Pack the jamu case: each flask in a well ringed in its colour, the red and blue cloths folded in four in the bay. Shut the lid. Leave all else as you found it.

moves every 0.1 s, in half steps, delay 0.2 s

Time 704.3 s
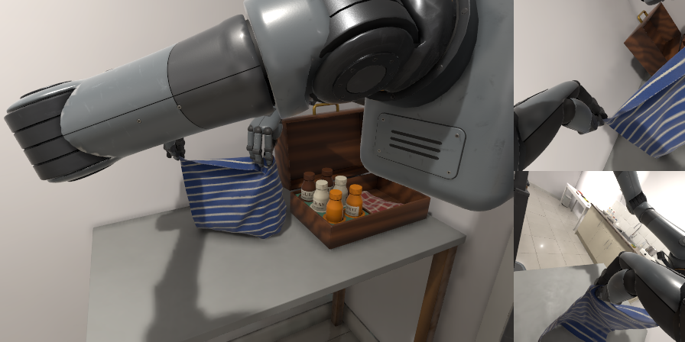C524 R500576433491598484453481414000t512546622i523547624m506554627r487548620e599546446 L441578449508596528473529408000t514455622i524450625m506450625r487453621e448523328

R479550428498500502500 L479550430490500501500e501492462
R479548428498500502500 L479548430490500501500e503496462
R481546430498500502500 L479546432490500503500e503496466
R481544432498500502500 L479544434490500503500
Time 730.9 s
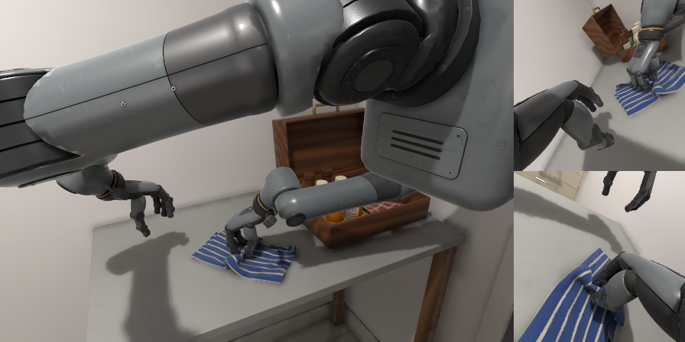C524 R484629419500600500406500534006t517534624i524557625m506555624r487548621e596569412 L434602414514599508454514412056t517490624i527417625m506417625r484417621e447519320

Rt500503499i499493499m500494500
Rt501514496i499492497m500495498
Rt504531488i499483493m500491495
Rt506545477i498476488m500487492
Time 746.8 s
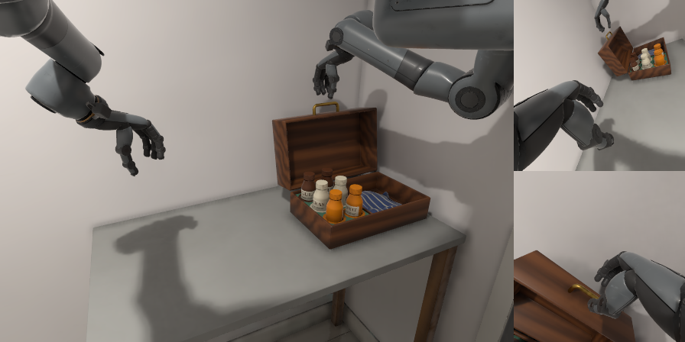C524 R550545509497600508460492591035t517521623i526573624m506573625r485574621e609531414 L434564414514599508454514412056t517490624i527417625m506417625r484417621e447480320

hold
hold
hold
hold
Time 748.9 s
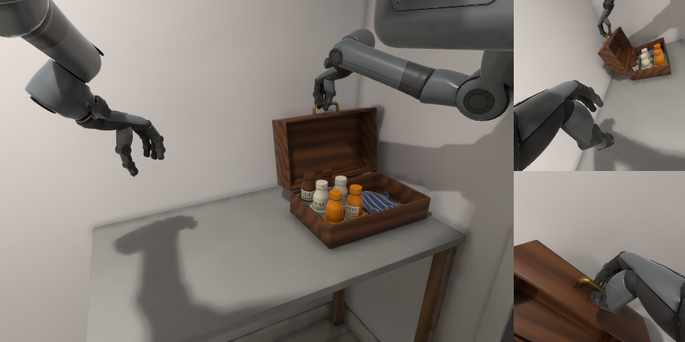C524 R550556509497600508461491592010t517535622i525561624m506562624r486563621e612532412 L434563414514599508454514412056t517490624i527417625m506417625r484417621e447480320

R505494480504502500500
R513490461510502499500t500498500
R523486438518502499500e547514437
R532484416524502498500e566512419
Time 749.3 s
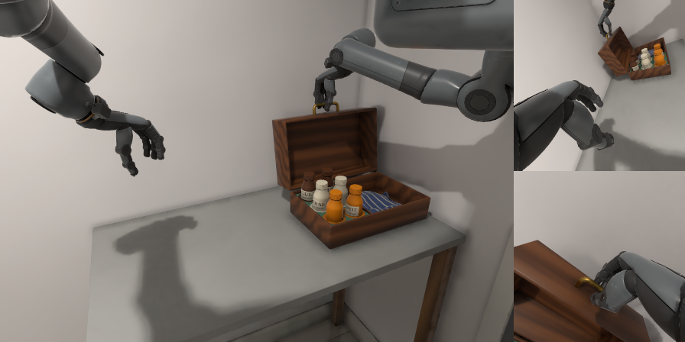C524 R551555508497599510461490592014t516532624i525562625m506563625r486563621e613532411 L434564414514599508454514412056t517490624i527417625m506417625r484417621e447480320

R539490405526504498500r500498500e572504403
R539498403526504498500e562496390
R537508405526504498500e551486378
R537516407526504496500r500498499e557474384
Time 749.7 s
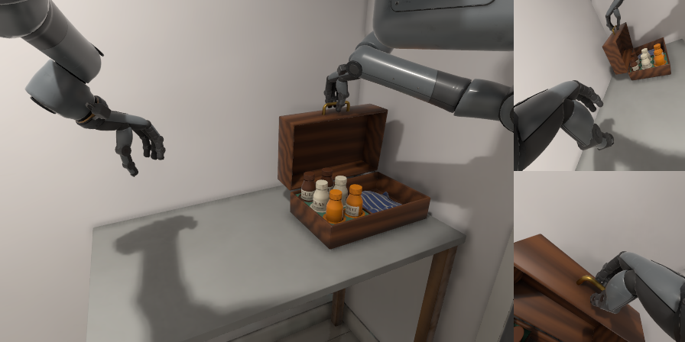C524 R558553490499596529463473589015t517531623i525562625m506563625r486564621e628534387 L434563414514599508454514412056t517490624i527417625m506417625r484417621e447480320

R537524409526506496500r500498499e560462394
R537534409528506498500r500498499e550454395
R535546410528506498500e549450413
R533554414526506498500r500500501e554452452
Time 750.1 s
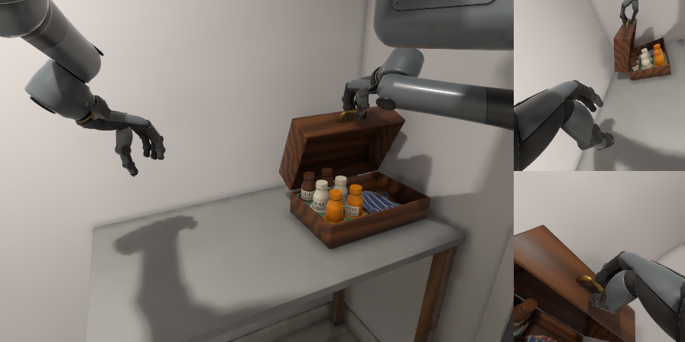C524 R567556470503588548466456583015t517531623i525562625m506563625r486562621e640527363 L434564414514599508454514412056t517490624i527417625m506417625r484417621e447480320

R530562418526506498500r500501500e554460480
R528568426526506500500r500501500
R527576434526506500500
R525578440524508500500
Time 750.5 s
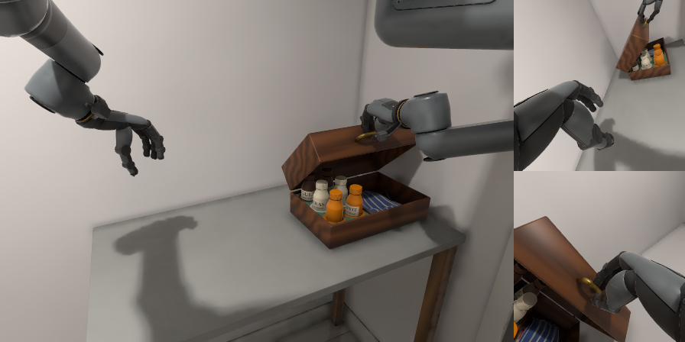C524 R573565454507578563469442575015t516531623i525562625m506563625r486562621e648519356 L434563414514599508454514412056t517490624i527417625m506417625r484417621e447480320

R518568451522508502500
R513558463518506501500
R510548475514506499500
R509546481512506499500t501502500
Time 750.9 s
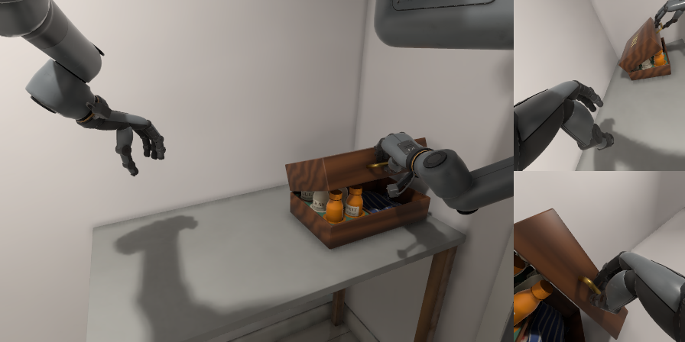C524 R578581441510565575473429565016t517530624i525562625m506563625r486563621e650520359 L434563414514599508454514412056t517490624i527417625m506417625r484417621e447480320

R507544483510504501500
R507542484510504501500
R505540486510504501500t500503500
R503536488510504501500
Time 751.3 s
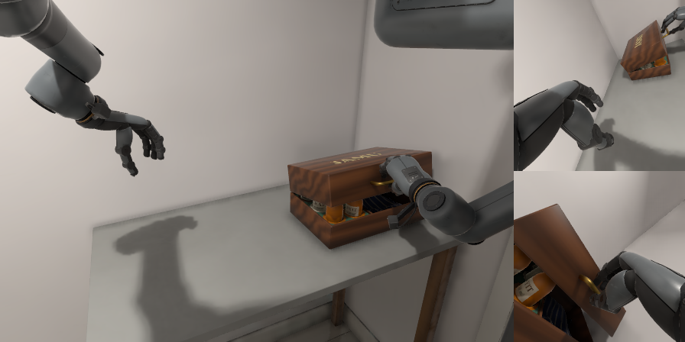C524 R581592436513556582476422557016t517530624i525562625m506563625r486563621e643525362 L434563414514599508454514412056t517490624i527417625m506417625r484417621e447480320

R502526494506504500500t500503499
R502514498
R502508498502502500500
R500508498t500502499
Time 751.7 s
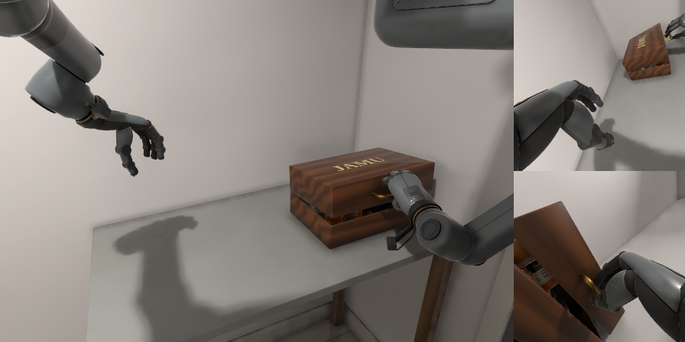C524 R581598434515551585478418553015t517531624i525562625m506563625r486563621e637528365 L434563414514599508454514412056t517490624i527417625m506417625r484417621e447480320

R500506498
R502506498502500498500
R500506498
R500508498502502500500
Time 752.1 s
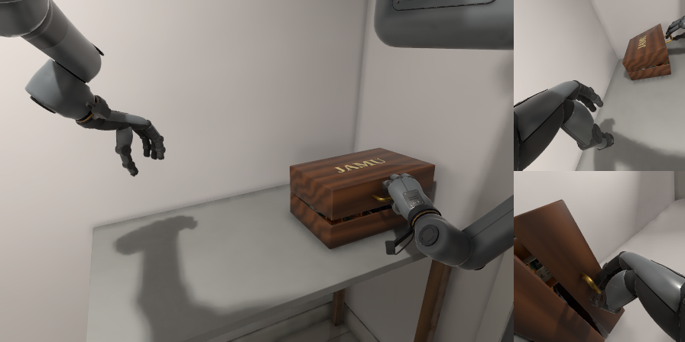C524 R582600434516550585478417552015t517531623i525562625m506563625r486563621e635529365 L434563414514599508454514412056t517490624i527417625m506417625r484417621e447480320

R500508498t499502500
R500506498
R500506498502500500500
R502506498502502500500
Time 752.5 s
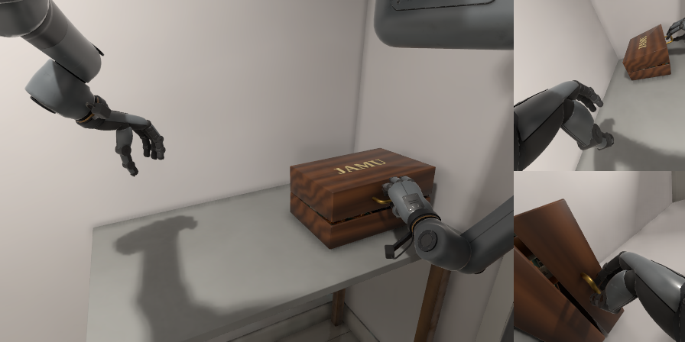C524 R582602434517548586479417551015t517531623i525562625m506563625r486563621e633530366 L434563414514599508454514412056t517490624i527417625m506417625r484417621e447480320

R502506498
R502508498502500500500t500502500
R500508500502500500500
R500506500
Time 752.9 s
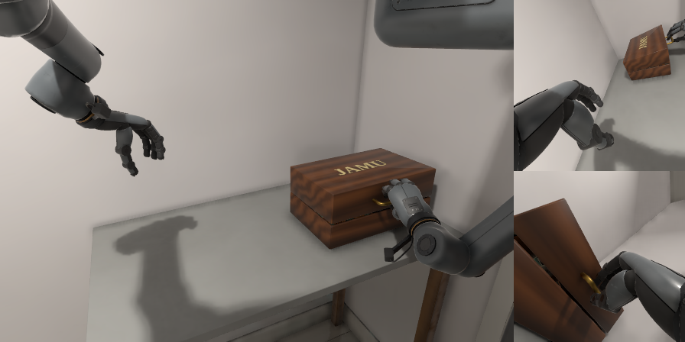C524 R582603433517547586479416550015t516531624i525562625m506563625r486563621e631531367 L434563414514599508454514412056t517490624i527417625m506417625r484417621e447480320

Rt501502499
hold
hold
hold
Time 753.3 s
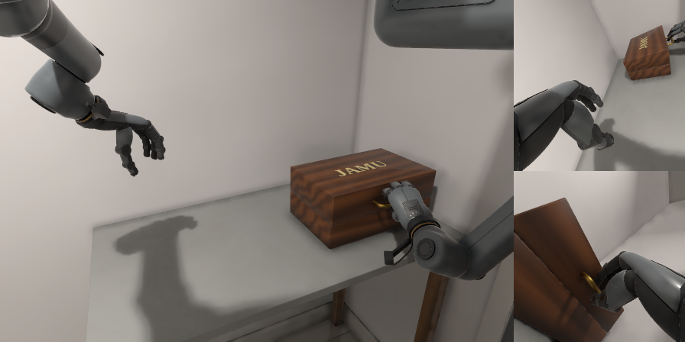C524 R582604433517547587479416550014t517532623i525562625m506563625r486563621e630531368 L434563414514599508454514412056t517490624i527417625m506417625r484417621e447480320

R500500498t500498500i500503500m500502500r500503500
Rt500491500i501508500m500508500r499508500
R500498498t500484500i501513500m500513500r499512500
R498498496i501512500m500512500r499512500
R497492484t500492500
R494482471i500505500
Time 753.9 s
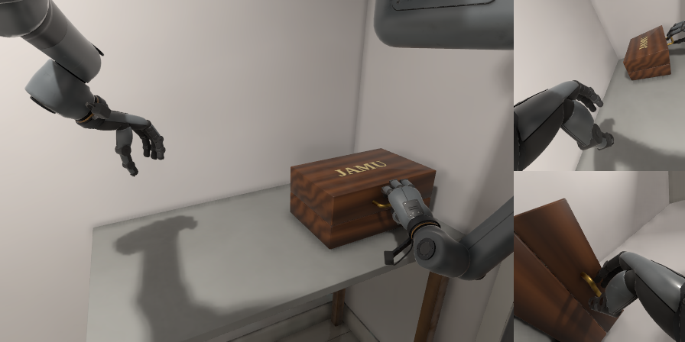C524 R582604433517547587479416550035t517521623i526572625m506573625r485572621e630531367 L434563414514599508454514412056t517490624i527417625m506417625r484417621e447480320

R493470465502500500500i500502500
R493460465e519482463
R494440471
R498426480
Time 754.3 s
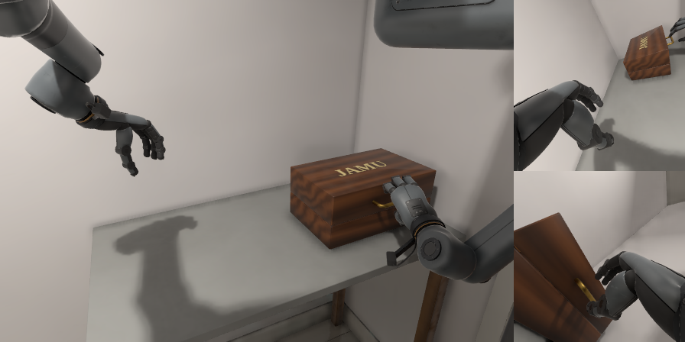C524 R581599427517546587479415549045t517516623i526578625m506577625r485578621e632530364 L434564414514599508454514412056t517490624i527417625m506417625r484417621e447480320

R499434486e542476481
R499454492e527484492
R500476498e512492497
hold
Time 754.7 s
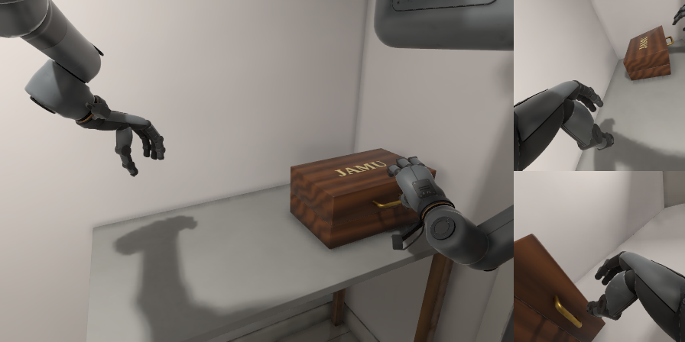C524 R580585422517546587479416549045t517516623i526578625m506577625r485578621e641524356 L434563414514599508454514412056t517490624i527417625m506417625r484417621e447480320

hold
hold
R500500500
hold
